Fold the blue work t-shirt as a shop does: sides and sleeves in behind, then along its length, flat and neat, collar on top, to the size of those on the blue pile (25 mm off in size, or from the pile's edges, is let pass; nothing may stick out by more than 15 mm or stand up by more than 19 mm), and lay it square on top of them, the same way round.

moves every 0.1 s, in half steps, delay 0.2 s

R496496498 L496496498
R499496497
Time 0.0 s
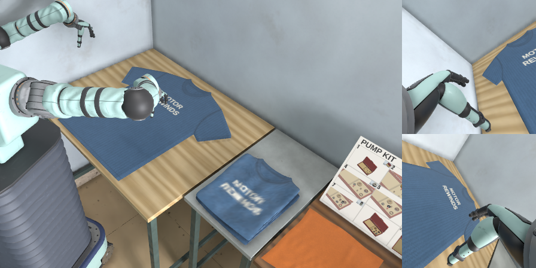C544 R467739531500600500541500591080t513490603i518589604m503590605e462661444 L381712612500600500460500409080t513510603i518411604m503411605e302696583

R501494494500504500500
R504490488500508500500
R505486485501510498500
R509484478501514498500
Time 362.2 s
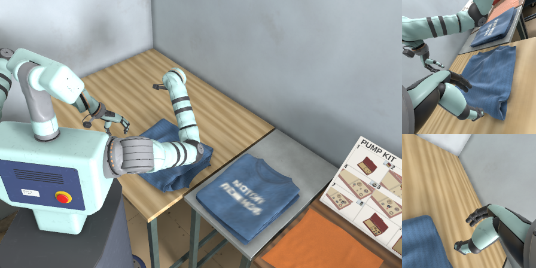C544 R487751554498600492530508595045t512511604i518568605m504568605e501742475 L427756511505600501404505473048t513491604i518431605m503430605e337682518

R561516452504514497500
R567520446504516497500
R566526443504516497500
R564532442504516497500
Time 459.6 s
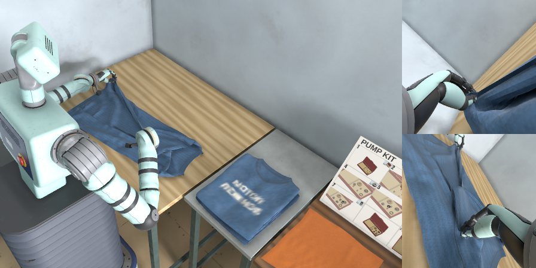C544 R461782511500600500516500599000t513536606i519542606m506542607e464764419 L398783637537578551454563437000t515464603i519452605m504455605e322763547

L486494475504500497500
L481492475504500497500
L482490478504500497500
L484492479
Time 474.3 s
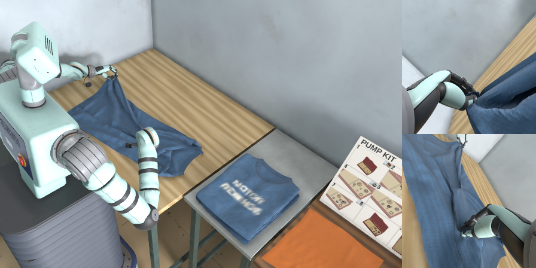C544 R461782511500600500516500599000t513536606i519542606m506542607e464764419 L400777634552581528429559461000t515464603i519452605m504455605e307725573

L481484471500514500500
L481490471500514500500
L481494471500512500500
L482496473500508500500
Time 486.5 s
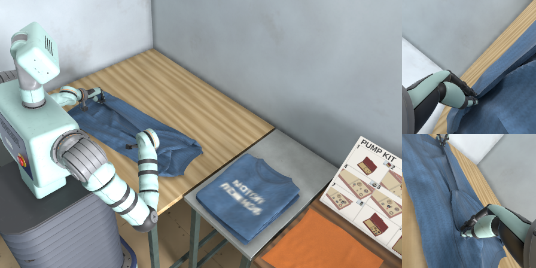C544 R462783511500600504516496599000t513535606i519542606m506542607e463765417 L393785596528590533442544431000t512469605i518459605m502461605e302762530

R500504500510500498500
R501502498507500499500 L500500500
R501500498
hold
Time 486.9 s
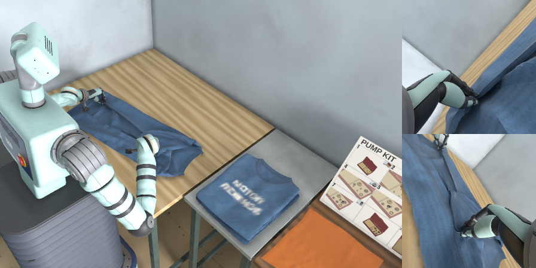C544 R462785512502599513516487598000t513535606i519542606m506542607e460766413 L393786597528590534442544432000t512469605i518459605m502461605e303762530

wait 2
Lt503475490
Rt501517494i497491496m498494496 Lt502482493i499509496m501502498
Rt500502498i499502499m498503498 Lt501495497i500498499m501493500
Rt500492499i499510500m498510499 Lt501504499i499491500m501488501
Rt501490499i500512501m499512500 Lt500506499i499487500m501487500
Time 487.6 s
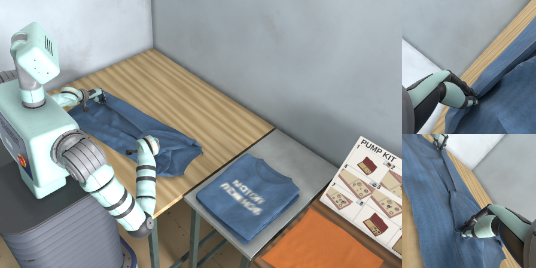C544 R462785512502599514516486598000t513535606i519543606m505542607e460766413 L393786597528590534442544432000t512469605i518458605m502461605e303762530

Rt501489499i499509499m499509499 Lt500507500i499489500m501490500
Rt500494499i500503499m500503499 Lt500504500i500495500m501496500
Rt500498500i500499499
Rt500498500i500502500m500502500 Lt500503500i500498500m500497500
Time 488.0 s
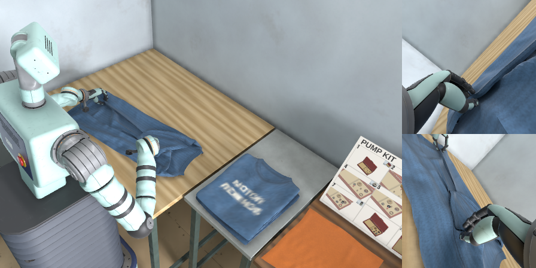C544 R462785512502599514516485598013t513528604i518554606m503553606e460766413 L393786597528590534442544432013t512473604i518447605m503448605e303762530

R498498495t500497500i500503500m500503500 L499498497t500504500
Rt500497500 L498498495
R500496496t500495500i500505500m500505500 L496496494t500505500i500496500m500496500
R499492497499500502500 L497492496
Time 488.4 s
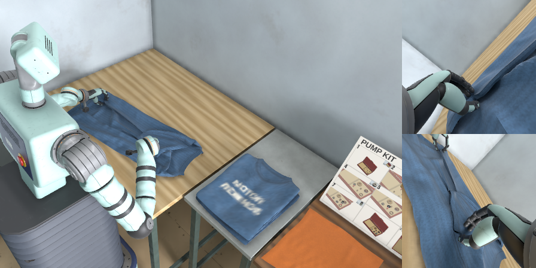C544 R462785512502599514516485598019t513524604i518555605m503555605e460766412 L393786597528590534442544432020t512477604i518444605m504444605e303762530

R497488492497500501500 L495490493497500501500
R495484487496502500500 L491490487496500503500
R496480485496502500500 L488488483496500505500
R500476487496504500500 L487482480494500504500
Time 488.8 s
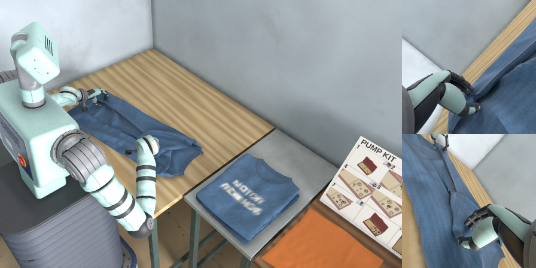C544 R462783510502599513516487598027t513520604i518560605m503560605e461765412 L392785596528590533441543431027t512481604i518441605m504441605e302762530

R503472490497506501500 L489478481494498504500
R506468492497508501500e501502512 L490476484493498505500
R509468491497510501500 L492474485492500507500
R509466491497512501500 L494470486492502507500
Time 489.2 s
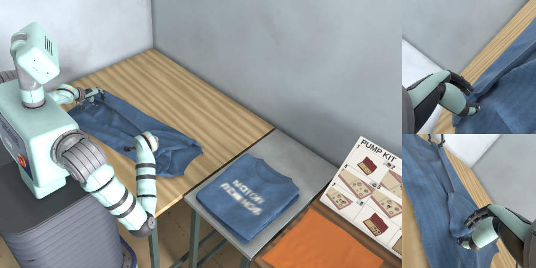C544 R463777508502600510521490597028t513519604i518560605m503560605e462765413 L389781591524593528440537429027t512481604i518441605m504441605e300760530

R511464492497512501500 L495468488490500506500
R512464493498510499500 L496466489489500508500
R512466493498508499500 L500466491492500507500
R511468492497508501500 L499468493495500506500
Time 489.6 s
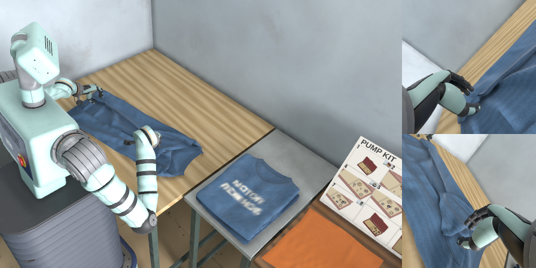C544 R465771506502600508528492596028t513519604i518560605m503560605e463764416 L388776589519596522439529427027t512481604i518441605m504441605e299758533

R510474494497508501500 L499472497495500506500
R507478495500506500500 L499476497496500505500
R504484495500504500500 L502482496496500503500
R504488497 L501488498
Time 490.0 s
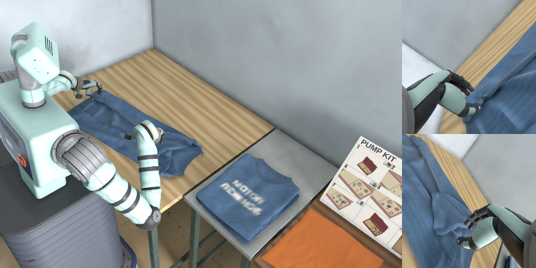C544 R468764505502600507535493594028t513519604i518560605m503560605e467763419 L388769588514597517437522425027t512481604i518441605m504441605e301756540

hold
L499496497
R499498497 L499496497
hold
Rt500502500i500498500m500497500
R500500496t500504500i500496500m500495500
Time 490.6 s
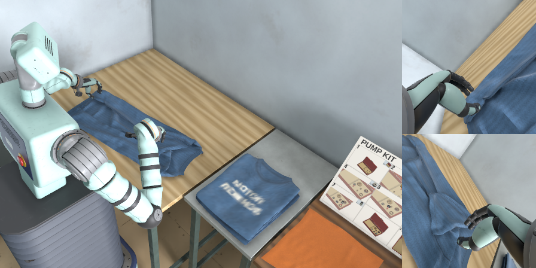C544 R468763505502600507535493593028t513519604i518560605m503560605e467762420 L388768588514598516437521425027t512481604i518441605m504441605e301756542

R503504495m500495500
R505512494t500504500i500496500m500495500
R507518490503498499500t500503500i500496500m500495500
R508524488503496499500t500503500i500496500m500495500
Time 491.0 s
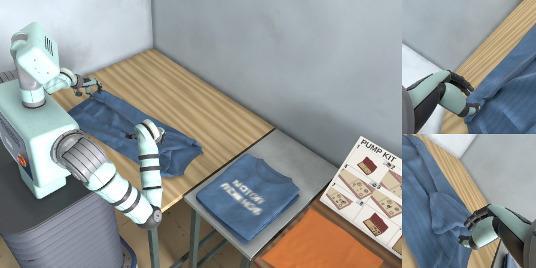C544 R469764504502600506535493593020t513523604i518556605m503555605e467762419 L388768588514598516437521425027t512481604i518441605m504441605e301756542

R511530487503496499500t500503500i500496500m500495500
R511534487503494499500t500503500i500496500m500495500
R509536487503494499500t500503500i500496500m500495500
R504536487503496499500t500503500i500495500m500495500
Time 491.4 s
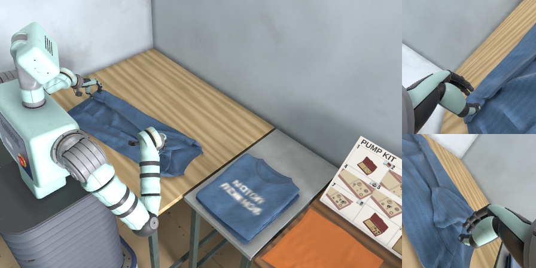C544 R471772502502600508532491594011t513526604i518551605m503549605e464763410 L388768588514598516437521425027t512481604i518441605m504441605e301756542

R504538487503496499500t500503500i500495500m500494500
R504536488501496498500t500504500i500495500
R501532489t500504500i500495500
R499526493i500496500
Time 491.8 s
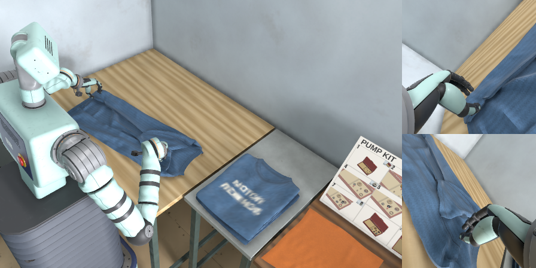C544 R472781500503599510528490595001t513530604i518546605m503543606e461763404 L388768588514598516437521425027t512481604i518441605m504441605e301756542

R498522495t500504501
R498514495t500504501
R498506495t500504500
R499502497t500505498i500496499m500499499
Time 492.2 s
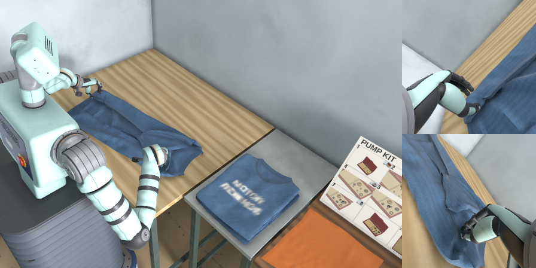C544 R472786498503599510528490595000t513533605i518543606m503541606e458764401 L388768588514598516437521425027t512481604i518441605m504441605e302756542

Rt500506497i499495498
Rt500503499i500496499
Rt500503499
Rt501504499i500498499
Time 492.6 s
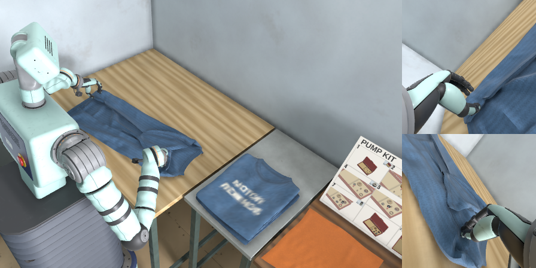C544 R472787498503599510528490595000t512535605i518542605m503541605e458764401 L388768588514598516437521425027t512481604i518441605m504441605e302756542

Rt501504499
hold
R499498497i500499500
R498498495t501504499
R499498488t501503499i500501500
R499498484i500499500
R500498482502498501500t501507498i499494498m500496500
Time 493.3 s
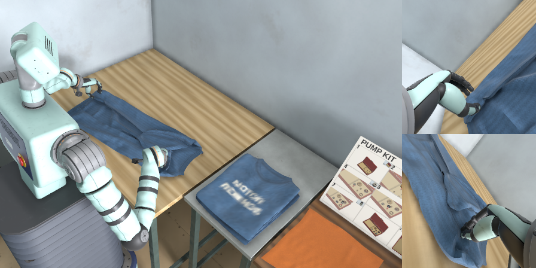C544 R472787498503599510528490595000t512534605i518541605m503541605e458764401 L388768588514598516437521425027t512481604i518441605m504441605e302756542

R500498478t502514495i498490496m501493498
R501500471t503521490i498485493m501491496
R500500469e486492471
R499502466
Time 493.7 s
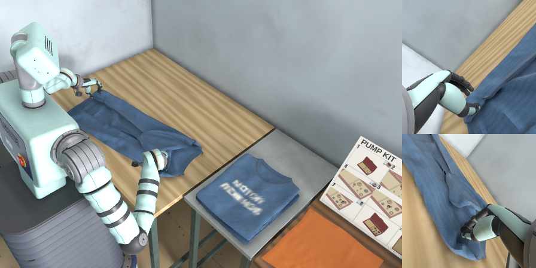C544 R472787494503599510528489596000t512535605i517541605m503539605e457762396 L388768588514598516437521425027t512481604i518441605m504441605e302756542

R499502462
R498502459
R501502458
R501496458
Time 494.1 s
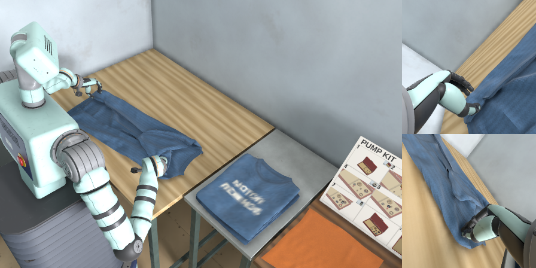C544 R472788486503599510527489596000t512536604i517540605m504538605e454760388 L388768588514598516437521425027t512481604i518441605m504441605e302756541

R498488459
R498478468501498498500
R498468481
R497464492503498499500
